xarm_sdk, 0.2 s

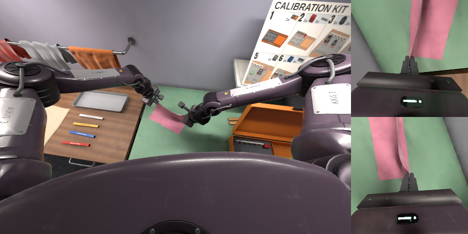R 444 -107 92, 46 15 -87, 75 -60 29, 2. L 573 70 87, 20 -21 -96, -75 60 -29, 2. Base. Head -6 62. Camera 121 -7 712, 47 -5 -88, -10 -99 0
right.set_servo_cartesian([444.3, -106.8, 92.2, 161.5, -22.9, 58.8])
right.set_gripper_position(13)
left.set_servo_cartesian([573.2, 70.1, 87.4, -163.1, -2.2, -129.2])
left.set_gripper_position(13)
base.move(0.0, 0.0, 0.0)
head.move(-5.8, 61.8)

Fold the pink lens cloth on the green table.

right.set_servo_cartesian([456.2, -116.6, 103.7, 166.7, -23.4, 56.8])
right.set_gripper_position(0)
left.set_servo_cartesian([584.4, 61.1, 98.8, -167.8, -2.3, -129.0])
left.set_gripper_position(3)
